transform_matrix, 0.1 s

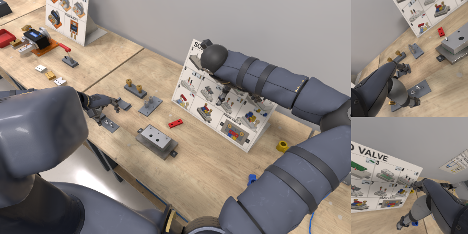R 543 -255 252, 0 0 -100, 50 -87 0, 96, tips 15 -12 123, 21 106 124, 4 106 125, -13 107 122, -28 104 102. L 505 238 68, 0 0 -100, -91 41 0, 78, tips 15 -1 125, 23 -91 126, 6 -97 125, -10 -40 66, -22 -39 60. Base. Camera 22 -191 799, 59 16 -79, 23 -97 -3
right matrix: 0.866 0.499 0.002 0.543 0.499 -0.866 0.002 -0.255 0.003 -0.001 -1.000 0.252; gripper: 0.096; thumb: 0.015 -0.012 0.123; index: 0.021 0.106 0.124; middle: 0.004 0.106 0.125; ring: -0.013 0.107 0.122; little: -0.028 0.104 0.102
left matrix: -0.406 -0.914 -0.003 0.505 -0.914 0.406 0.000 0.238 0.002 0.003 -1.000 0.068; gripper: 0.078; thumb: 0.015 -0.001 0.125; index: 0.023 -0.091 0.126; middle: 0.006 -0.097 0.125; ring: -0.010 -0.040 0.066; little: -0.022 -0.039 0.060
base: 0.000 0.000 0.000

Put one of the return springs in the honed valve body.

right matrix: 0.866 0.499 0.002 0.543 0.499 -0.866 0.002 -0.255 0.003 0.000 -1.000 0.252
left matrix: -0.412 -0.911 -0.005 0.504 -0.911 0.412 0.000 0.240 0.002 0.004 -1.000 0.063; gripper: 0.059; thumb: 0.015 -0.013 0.125; index: 0.023 -0.081 0.126; middle: 0.006 -0.086 0.125; ring: -0.010 -0.041 0.066; little: -0.021 -0.038 0.061
